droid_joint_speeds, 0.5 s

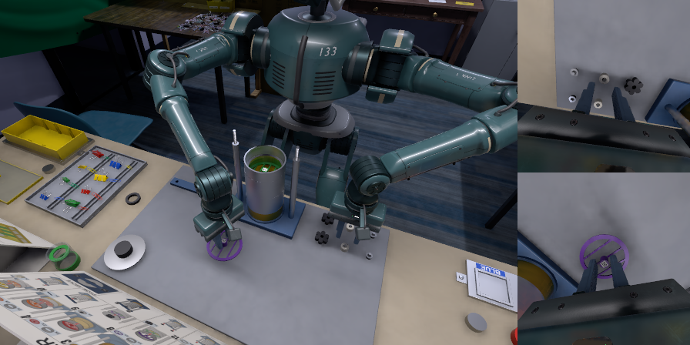R joints 99 10 -121 72 -71 66 -12, 528 -49 34, 0 0 -100, 92 -39 0, 24. L joints 108 52 -123 114 -87 68 59, 409 233 58, 0 0 -100, 0 -100 0, 32. Torso joints 348. Base. Camera 859 208 672, -64 -30 -70, -41 91 -2

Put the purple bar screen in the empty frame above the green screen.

[-0.02, -0.01, -0.01, -0.01, -0.01, -0.02, 0.00, 1.00, 0.00, 0.00, 0.00, 0.00, 0.00, 0.00, 0.00, 0.71, 0.000, 0.000, 0.000, 0.000]
